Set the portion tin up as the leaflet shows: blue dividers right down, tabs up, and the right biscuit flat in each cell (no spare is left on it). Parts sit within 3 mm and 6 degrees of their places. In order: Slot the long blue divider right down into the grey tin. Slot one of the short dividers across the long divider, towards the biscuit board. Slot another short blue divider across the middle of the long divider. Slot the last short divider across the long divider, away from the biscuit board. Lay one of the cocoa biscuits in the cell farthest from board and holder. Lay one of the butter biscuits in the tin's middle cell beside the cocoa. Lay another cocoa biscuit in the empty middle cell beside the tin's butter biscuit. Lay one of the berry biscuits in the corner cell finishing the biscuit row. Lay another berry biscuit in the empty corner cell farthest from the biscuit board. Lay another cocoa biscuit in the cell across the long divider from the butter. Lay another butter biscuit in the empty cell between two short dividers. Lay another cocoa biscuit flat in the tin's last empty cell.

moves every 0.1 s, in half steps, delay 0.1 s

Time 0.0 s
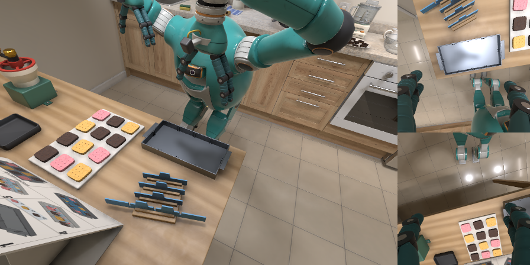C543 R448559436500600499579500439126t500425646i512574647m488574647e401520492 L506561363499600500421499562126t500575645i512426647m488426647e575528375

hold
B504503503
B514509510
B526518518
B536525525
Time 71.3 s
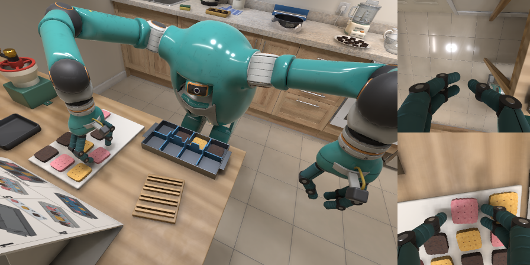C543 R433613350499600498449498414054t500464645i512535647m488535647e401549418 L570586305510599496409510541012t500515645i512486646m488486646e615548357

R500522500
hold
R500506502
R500506500
hold
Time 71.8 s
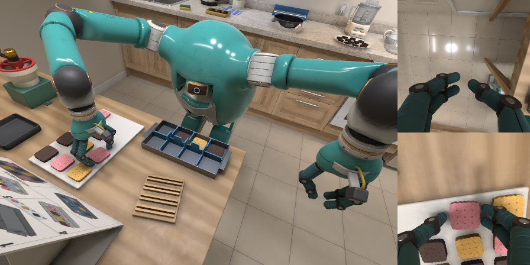C543 R433616350499600498449498414054t500464645i512535647m488535647e401549418 L570586305510599496409510541012t500515645i512486646m488486646e615548357

Rt500504501i500496500m500496500
Ri500495500m500495500
Rt500505500m500495500
Rt500505500i500495500m500495500
Rt500501500i500495500m500495500
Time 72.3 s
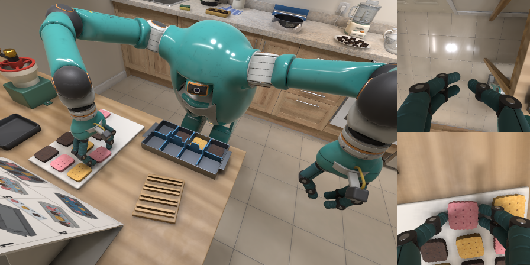C543 R434616350499600499449499414048t500466646i512531647m488530647e401549417 L570586305510599496409510541012t500515645i512486646m488486646e615548357

Ri500499500m500499500
Rt500504499i500498499m500498499
Rt500509499i500496499m500496499
Rt500511498i500494499m500494499
hold
R498504498m500494499
R498492498
R500476500
R511456507i500494499m500493499
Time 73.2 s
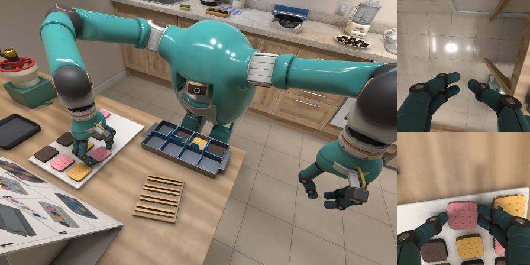C543 R433616350499600499449499414046t500467645i512530646m488529646e401549417 L570586305510599496409510541012t500515645i512486646m488486646e615548357

R528448520500498500500
R551456535500496500500
R571472548500494500500
R582486557500494500500e509474505
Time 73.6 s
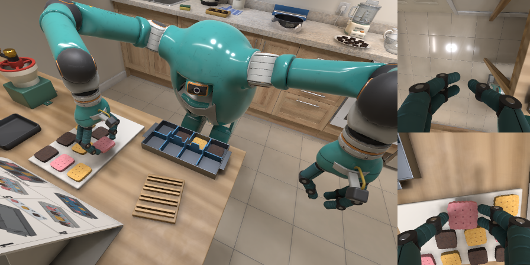C543 R439607354499600498450498413046t500467645i512530647m488529647e401544419 L570586305510599496409510541012t500515645i512486646m488486646e615548357

R584494559500494500500e514476499
R584498559502494500500e518478494
R584498559502494498500e521480490
R584500559502494498500
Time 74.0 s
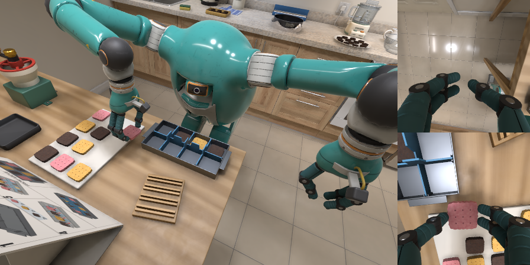C543 R457605366499600498454497411046t500467645i512530647m488529647e404539419 L570586305510599496409510541012t500515645i512486646m488486646e615548357

R582500557500494498500
R573502550500494500500
R562502541
R539512527502498500500
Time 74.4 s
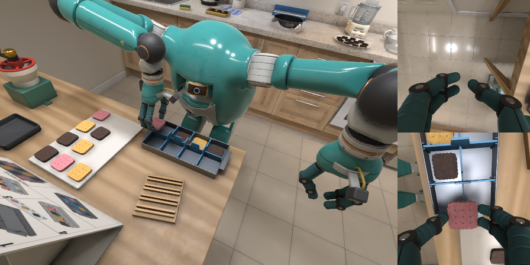C543 R474605378499600498458497409046t500467645i512530647m488529647e410536416 L570586305510599496409510541012t500515645i512486646m488486646e615548357

R517518514502498498500
R504514504
R502506502
hold
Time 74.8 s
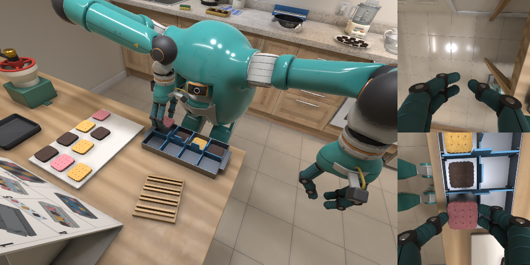C543 R479608382500600498459498409046t500467645i512530647m488529647e412536413 L570586305510599496409510541012t500515645i512486646m488486646e615548357

R500500500
R500502498500498500500
R500508496500496500500e506498497
R502516496500494502500
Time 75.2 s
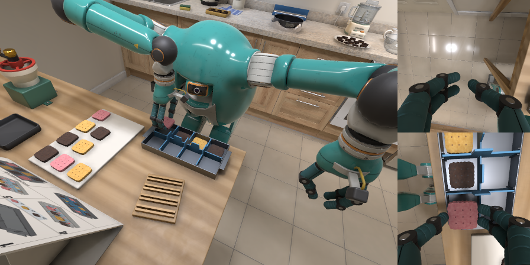C543 R480608382500600498460498409046t500467645i512530647m488529647e412536413 L570586305510599496409510541012t500515645i512486646m488486646e615548357

R502520498
R502522500500498500500
R500514500
hold
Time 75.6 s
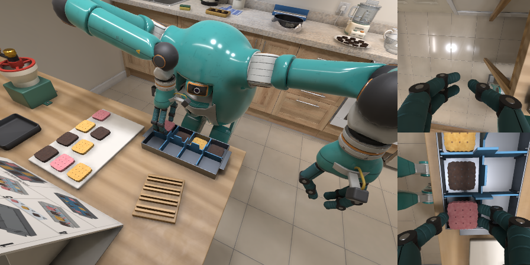C543 R480612381499600498462498407046t500467645i512530647m488529647e413537412 L570586305510599496409510541012t500515645i512486646m488486646e615548357

hold
Rt500492500i500506500m500506500
Ri500507501m500507501
Rt500490501i500507501m500507501
Rt500495500i500506500m500506500
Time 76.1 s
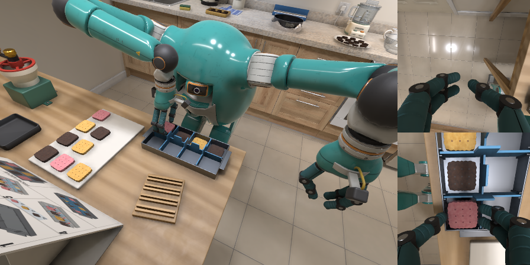C543 R480612381499600498462498407054t500462645i512534647m488533647e413538412 L570586305510599496409510541012t500515645i512486646m488486646e615548357

Rt500499500
Rt500502500m500503499
hold
hold
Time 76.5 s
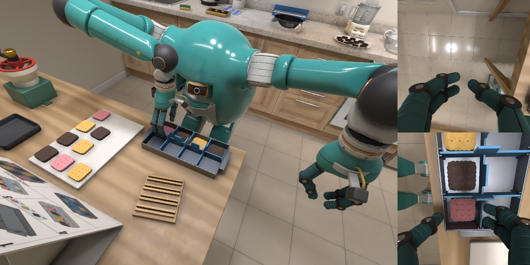C543 R480612381499600498462498407063t500459646i512539647m488539647e413538412 L570586305510599496409510541012t500515645i512486646m488486646e615548357

hold
R500484500t500501500i500499500m500499500
R496470500t500505500i500496500m500496500
R480462504t500503500i500497500m500497500
R457462510t500503500
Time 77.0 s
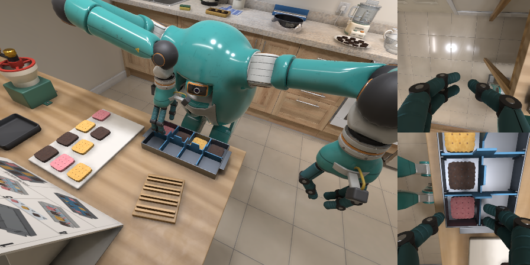C543 R480609381499600498462498407061t500461646i512539647m488538647e413536413 L570586305510599496409510541012t500515645i512486646m488486646e615548357

R425476519500502500500t500506499i500495499m500495499
R404494525t500502500i500498500m500499500
R394502528t500499500i500499500m500499500e429512583
R394502528t500498500e436512588
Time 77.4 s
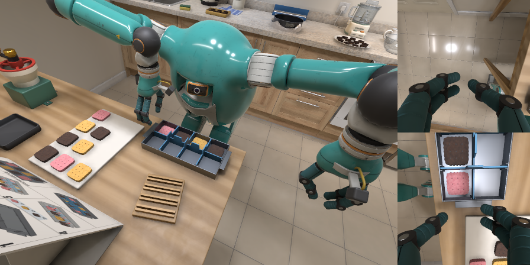C543 R465604385499600498461498408051t500466645i512534646m488535646e402536424 L570586305510599496409510541012t500515645i512486646m488486646e615548357

R394502528502502500500e442518590
R394504526e450520589
R394504526
R396504526500502502500
